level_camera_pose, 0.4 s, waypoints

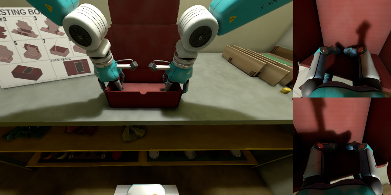R 104 244 314, -2 97 25, 72 -16 67, 31, tips 0 -23 121, 22 0 121, 0 22 121, -22 0 122. L -126 241 318, 2 96 26, 72 17 -68, 13, tips 0 15 120, 15 0 120, 0 -11 119, -12 0 120. Base. Head 0 43. Camera 268, 0 68 73, 100 0 0
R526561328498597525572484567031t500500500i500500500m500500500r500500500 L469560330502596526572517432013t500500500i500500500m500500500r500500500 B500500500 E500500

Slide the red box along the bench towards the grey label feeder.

R526556328499598519572488568056t500486501i515500502m500515501r484500501 L468560330501596526572517433000t500497498i492500496m500506497r508500496
